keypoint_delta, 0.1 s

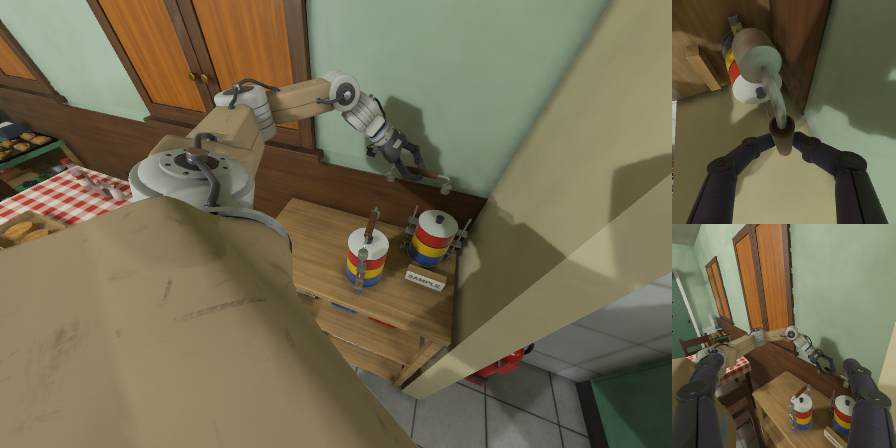R 218 5 66, -46 10 88, 89 12 45, 126, tips 0 -74 146, 0 74 147. L 232 376 552, 75 66 -4, 35 -35 87, 13, tips 0 15 145, 0 -15 145. Base. Head 60 47. Camera 1487, 0 73 68, 100 0 0

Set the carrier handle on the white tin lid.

R500500500 L547506474495504489504495510t500474485i500538476 B500500500 E499499
